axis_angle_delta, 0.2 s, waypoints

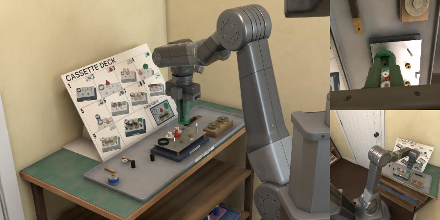R 519 203 888, 0 0 -100, -67 -75 0, 12. Base. Camera -882 353 1531, 91 -6 -40, -8 -100 -4

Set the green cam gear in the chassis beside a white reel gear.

position: -0.1 0.1 -1.1; rotation: 0.34 -0.56 0.76 0.6; gripper: 0.9
base: 0.0 0.0 0.0
